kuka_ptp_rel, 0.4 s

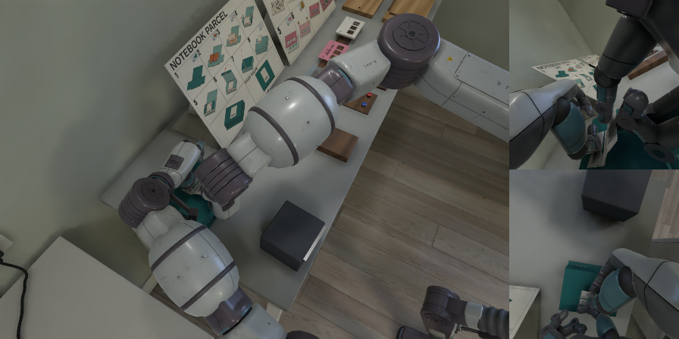R joints 134 13 -105 82 80 -79 -83, 874 24 73, 76 -37 -54, -48 25 -84, 0, tips 21 44 153, 25 68 155, 9 54 87. L joints 94 14 -34 59 91 -71 -60, 941 -27 48, 9 -44 -89, -17 88 -45, 7, tips 22 -39 132, 26 -79 135, 9 -54 92. Torso joints 291. Base. Camera 575 375 836, 24 -49 -84, -89 -45 1

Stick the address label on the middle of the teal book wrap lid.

R: PTP_REL {A1 0.01, A2 0.02, A3 0.00, A4 0.17, A5 -0.02, A6 -0.04, A7 0.14}
R: GRIP(6.0)
R: SET_thumb({thumb_x 0.9, thumb_y -0.2, thumb_z 0.0})
R: SET_index({index_x -0.3, index_y 7.0, index_z -1.0})
R: SET_middle({middle_x 0.0, middle_y 0.0, middle_z 3.2})
L: PTP_REL {A1 0.03, A2 -0.02, A3 0.01, A4 -0.10, A5 0.03, A6 -0.02, A7 -0.07}
L: GRIP(14.7)
L: SET_thumb({thumb_x 2.2, thumb_y 0.8, thumb_z 1.0})
